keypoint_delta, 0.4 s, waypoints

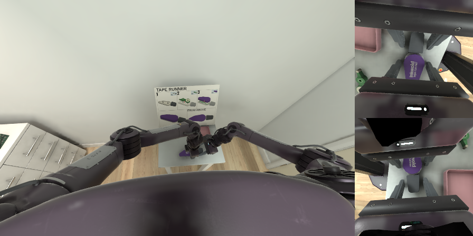R 146 768 239, -51 85 -10, -19 0 98, 50. L 88 770 228, 0 100 0, 19 0 -98, 68. Base. Head -6 57. Camera 790, 0 84 54, 100 0 0

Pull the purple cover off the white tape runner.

R498504500500501500500500501 L500500500
